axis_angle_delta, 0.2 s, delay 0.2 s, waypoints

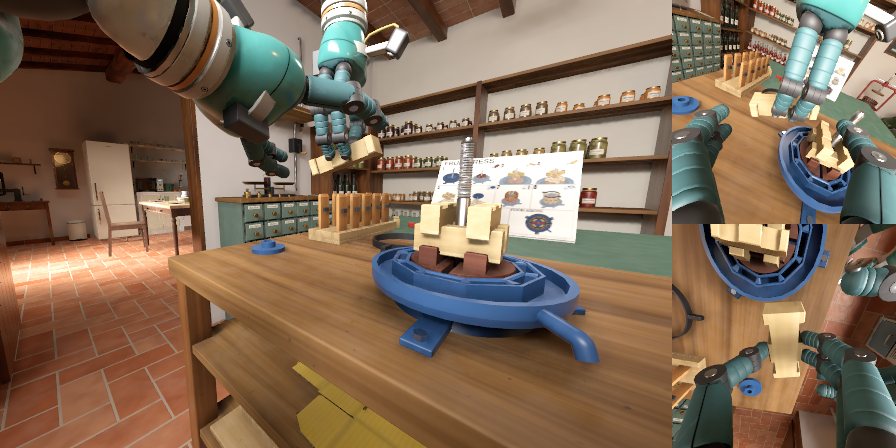R 530 -119 204, 0 -1 -100, -77 63 -1, 31, tips 0 -23 145, 12 25 146, -12 25 147. L 486 -79 203, 71 -66 -22, -60 -74 29, 119, tips 0 68 146, 12 -67 146, -12 -68 146. Base. Head -14 8. Camera 188 -22 150, 96 -24 -14, -24 -97 0

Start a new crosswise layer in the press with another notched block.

right position: -2.1 2.2 0.5; rotation: 0.97 -0.09 0.20 0.3; gripper: 1.6; thumb: 0.0 1.0 -0.3; index: 0.0 -0.9 -0.2; middle: 0.0 -0.8 -0.2
left position: -0.1 0.0 0.0; rotation: 0.34 -0.52 -0.78 0.3; thumb: 0.0 0.0 0.0; index: 0.0 0.0 0.0; middle: 0.0 0.0 0.0
base: 0.0 0.0 0.0
